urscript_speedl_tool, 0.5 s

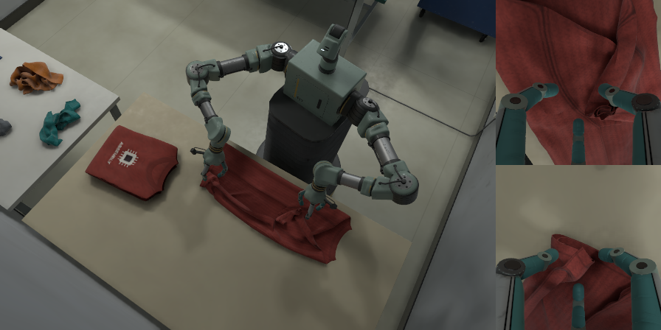R -137 1469 686, -20 93 -31, 51 37 78, 65, tips 0 -40 147, 35 20 147, -35 20 147. L 291 1463 518, -10 96 -28, -29 -30 -91, 65, tips 0 40 147, 35 -20 147, -35 -20 147. Base. Camera 1506, 2 90 44, 100 -2 0

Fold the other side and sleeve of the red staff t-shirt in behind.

speedl(in_tool([0.018, 0.008, -0.054, -0.33, 0.01, -0.01]), a=5) # right
rq_move(139) # right
set_thumb([0.000, 0.000, 0.000]) # right
set_index([0.000, 0.000, 0.000]) # right
set_middle([0.000, 0.000, 0.000]) # right
speedl(in_tool([0.022, -0.014, -0.056, 0.26, 0.00, 0.15]), a=5) # left
rq_move(139) # left
set_thumb([0.000, 0.000, 0.000]) # left
set_index([0.000, 0.000, 0.000]) # left
set_middle([0.000, 0.000, 0.000]) # left
set_base([0.000, 0.000, 0.000])
